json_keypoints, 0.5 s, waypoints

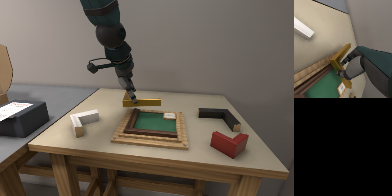R 600 -96 78, -1 -42 -91, 88 42 -21, 7, tips 14 32 124, 15 64 125, 7 45 63. Camera 98 -302 296, 89 28 -36, 31 -95 2
{"arm": {"points": [601.9, -45.9, 187.0, 588.3, -102.1, 81.0, 612.5, -90.5, 75.3], "thumb": [14.2, 31.9, 123.9], "index": [15.0, 64.1, 125.4], "middle": [6.6, 44.6, 62.9]}}

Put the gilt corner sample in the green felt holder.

{"arm": {"points": [549.7, -122.0, 171.6, 530.7, -172.9, 64.1, 549.7, -167.9, 60.2], "thumb": [17.1, 46.1, 119.7], "index": [17.2, 48.8, 120.9], "middle": [6.6, 44.2, 63.6]}}
